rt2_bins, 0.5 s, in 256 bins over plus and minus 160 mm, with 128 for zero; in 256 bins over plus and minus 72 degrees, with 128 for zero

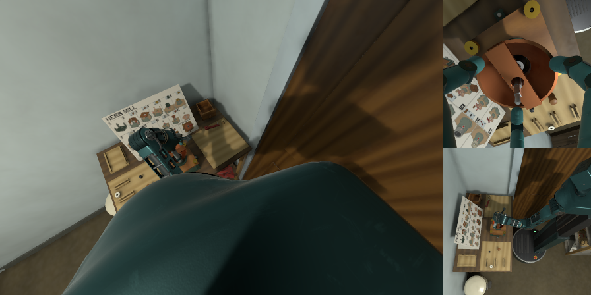R 461 -12 992, 0 0 -100, -53 85 0, 90, tips 0 -53 153, 46 27 152, -47 27 152. Base. Camera 81 -35 1643, 38 -25 -89, -55 -84 0

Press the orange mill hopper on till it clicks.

0 127 128 119 128 129 128 100 128 128 128 128 128 128 129 128 128 128 128 128
